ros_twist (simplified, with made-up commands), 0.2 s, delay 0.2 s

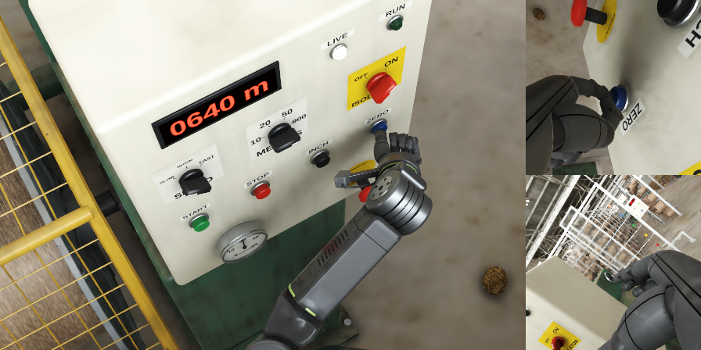R 393 -145 1396, 14 98 12, 99 -14 1, 81, tips 13 -10 103, 18 89 104, 3 90 105, -11 90 102, -24 88 86. L 513 217 1285, 96 -26 8, -4 16 99, 0, tips 27 -65 80, 23 -94 102, 4 -34 54, -8 -32 49, -18 -31 46. Camera -66 485 2349, 45 -5 -89, -25 -96 -8

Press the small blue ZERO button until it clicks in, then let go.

right_twist: {linear: {x: 0.000, y: -0.002, z: 0.000}, angular: {x: 0.00, y: 0.00, z: 0.00}}
right_gripper: {position: 0.081}
right_thumb: {thumb_x: 0.000, thumb_y: 0.000, thumb_z: 0.000}
right_index: {index_x: 0.000, index_y: 0.000, index_z: 0.000}
right_middle: {middle_x: 0.000, middle_y: 0.000, middle_z: 0.000}
right_ring: {ring_x: 0.000, ring_y: 0.000, ring_z: 0.000}
right_little: {little_x: 0.000, little_y: 0.000, little_z: 0.000}
left_twist: {linear: {x: 0.004, y: -0.003, z: 0.001}, angular: {x: 0.00, y: 0.00, z: 0.00}}
left_gripper: {position: 0.000}
left_thumb: {thumb_x: 0.000, thumb_y: 0.000, thumb_z: 0.000}
left_index: {index_x: 0.007, index_y: 0.008, index_z: 0.003}
left_middle: {middle_x: 0.000, middle_y: 0.000, middle_z: 0.000}
left_ring: {ring_x: 0.000, ring_y: 0.000, ring_z: 0.000}
left_little: {little_x: 0.000, little_y: 0.000, little_z: 0.000}
